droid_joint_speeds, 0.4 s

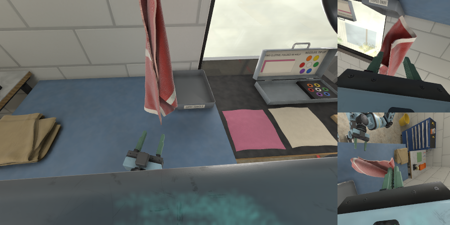R joints 124 12 -68 49 133 -101 49, 469 -6 1417, -26 66 -71, -8 72 69, 4. L joints 16 28 -69 131 114 60 -107, 338 33 996, 96 -29 0, 29 96 -1, 55. Torso joints 504. Base. Head -4 52. Camera 106 -5 1423, 62 -4 -79, -7 -100 0

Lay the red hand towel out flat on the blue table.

[0.00, 0.00, 0.00, 0.00, 0.00, 0.00, 0.00, 0.98, 0.05, -0.05, 0.03, -0.02, 0.12, 0.03, -0.08, 0.50, 0.000, 0.000, 0.000, 0.000, 0.00, 0.00]
